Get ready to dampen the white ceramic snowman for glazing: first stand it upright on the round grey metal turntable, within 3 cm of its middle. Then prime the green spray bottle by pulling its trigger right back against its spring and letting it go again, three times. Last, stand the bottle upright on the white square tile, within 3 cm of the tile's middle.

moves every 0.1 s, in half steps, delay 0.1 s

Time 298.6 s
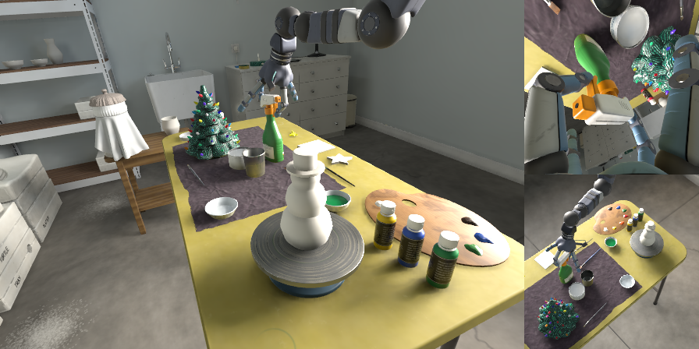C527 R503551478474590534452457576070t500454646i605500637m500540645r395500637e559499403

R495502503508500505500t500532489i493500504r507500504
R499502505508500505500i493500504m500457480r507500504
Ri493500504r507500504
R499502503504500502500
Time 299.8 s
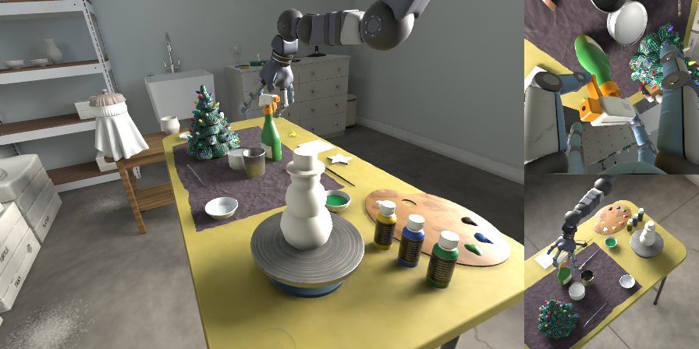C527 R503551479473589537452455575081t500450645i592500645m500548647r408500644e560500402

R503498498495500496500t500501500i499500500m500497499
Rt500498500i507500496m500502499r493500496
Rt500497501i514500491m500503499r486500491
Rt500497501i516500490m500503499r485500490
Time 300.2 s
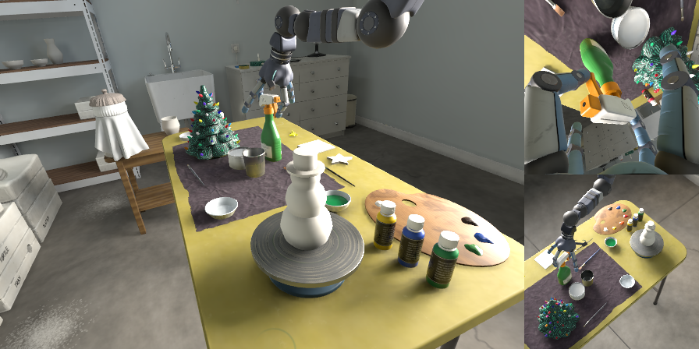C527 R504551478475591533451459577086t500448646i593500644m500550647r407500644e559499404

Rt500502501i517500488m500498500r483500488
R498502501501500502500t500507500m500494500
R498502501502500503500t500510500m500490500
R499502503504500502500t500505499m500492499
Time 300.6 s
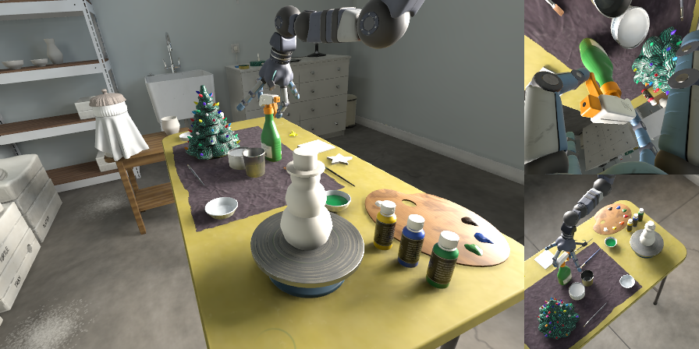C527 R503551478475591533451458577087t500448647i612500632m500550646r388500631e559499404

R498502504507500503500t500517497i499500500m500474494r504500503
R496504505510500505500t500529492i496500503m500458485r506500505
R497504507511500507500t500533490i494500505m500455482r506500505
Rt500533488i495500504m500458482r506500505
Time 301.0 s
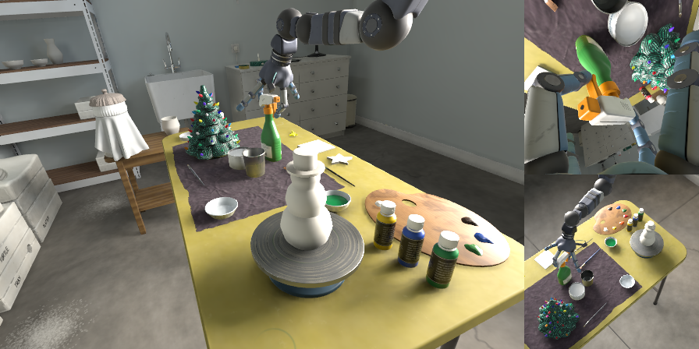C527 R503552479472588538453454575074t500453646i609500634m500543645r389500632e560500402

Rt500534488i496500503m500458482r506500505
Rr507500505
Ri497500502r507500504
hold
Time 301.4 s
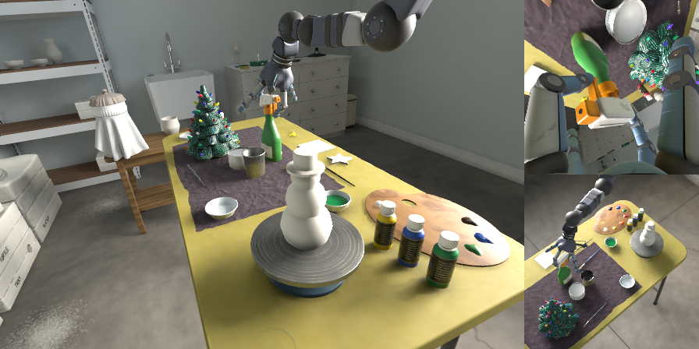C527 R503552479471587539453451574071t500455646i603500639m500542645r396500638e561501401

Rt500532488m501457480r505500503
R498500501i499500501r507500504
R497500502
hold
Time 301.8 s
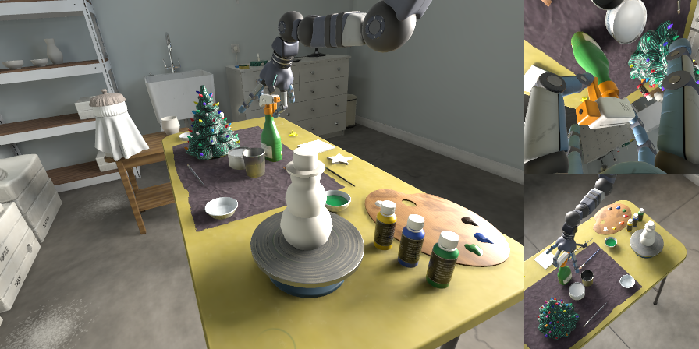C527 R503552479471587539453451574071t500455646i601500640m500542645r405500643e561501401

hold
hold
R500500500500500500500t500517496m500476493
R502498499497500499500t500501500m500499500r499500500
R503498498496500498500t500499500m500500501
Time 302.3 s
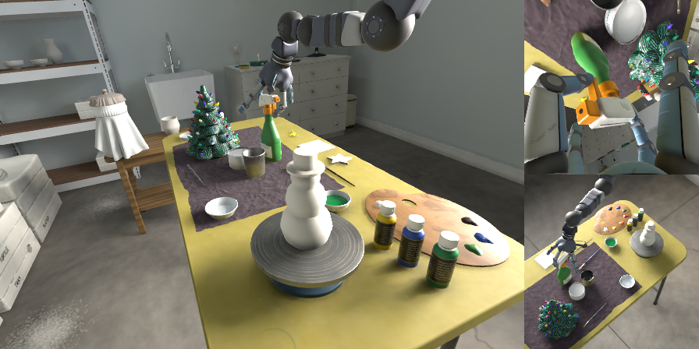C527 R502552479471587539453451574071t500455646i599500641m500542645r407500644e560501401

R502498496495500496500m500500499
R502496496492500495500t500502499m500497499r501500500
R502496496491500493500t500503500
Rt500500499i502500499m500498499r499500499
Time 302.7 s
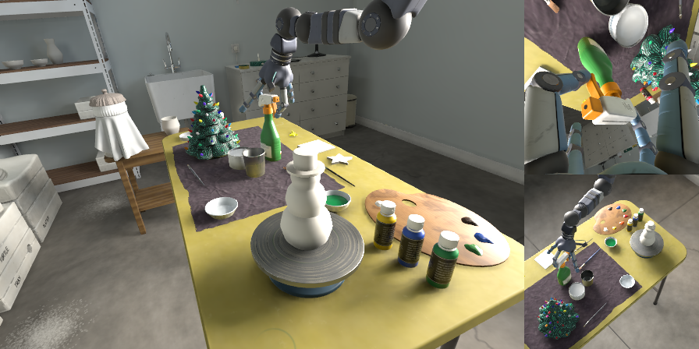C527 R503551478474590534452457577085t500449646i599500641m500550646r407500644e560500403

Rt500498500i506500495m500502499r488500493
Rt500498500i509500493m500503500r484500490
Rt500498501i508500494r484500489
Rt500499501i510500492
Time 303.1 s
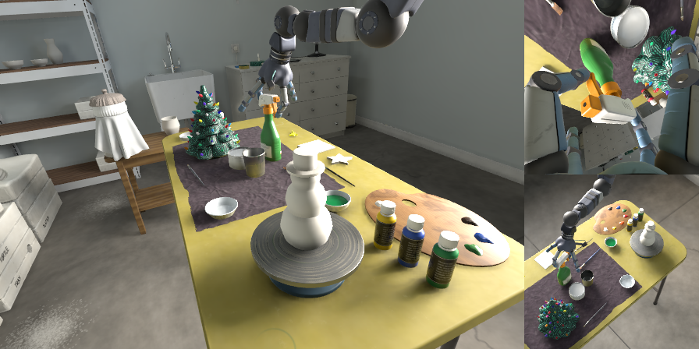C527 R503551478475591533451459577089t500447646i605500637m500552646r395500637e559499404

Rt500501500i508500494r493500494
R502502499498500501500
Rr497500497
Ri501500499
